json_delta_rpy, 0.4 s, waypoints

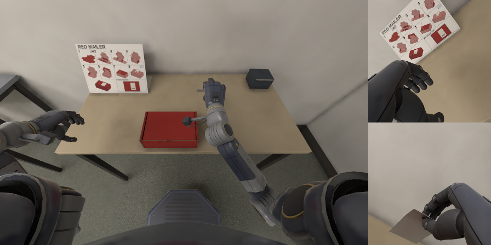R 541 -97 941, 82 -1 -57, 57 0 82, 0, tips 15 43 124, 23 55 125, 6 56 124, -10 43 56, -22 42 51. L 359 403 903, 17 0 -99, -99 0 -17, 52, tips 15 -13 124, 21 -81 125, 4 -80 126, -13 -81 122, -27 -83 109. Base. Head 0 55. Camera 104 1 1319, 57 0 -82, 0 -100 0

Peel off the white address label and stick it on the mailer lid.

{"right": {"position": {"x": -33.1, "y": 76.7, "z": -0.6}, "rotation": {"roll": -0.1, "pitch": 0.1, "yaw": 0.6}, "thumb": {"thumb_x": 0.4, "thumb_y": 5.1, "thumb_z": -1.6}, "index": {"index_x": -0.2, "index_y": -4.1, "index_z": -1.4}, "middle": {"middle_x": 0.6, "middle_y": -2.4, "middle_z": -0.9}, "ring": {"ring_x": -0.2, "ring_y": 0.3, "ring_z": -0.2}, "little": {"little_x": 0.4, "little_y": 0.0, "little_z": 0.0}}, "left": {"position": {"x": 0.1, "y": 0.2, "z": -0.1}, "rotation": {"roll": 0.0, "pitch": -0.1, "yaw": 0.0}, "thumb": {"thumb_x": -0.2, "thumb_y": 0.2, "thumb_z": 0.0}, "index": {"index_x": 0.2, "index_y": 0.4, "index_z": -0.2}, "middle": {"middle_x": 0.0, "middle_y": 0.2, "middle_z": 0.0}, "ring": {"ring_x": 0.0, "ring_y": 0.3, "ring_z": 0.0}, "little": {"little_x": 0.1, "little_y": -0.2, "little_z": 0.0}}}
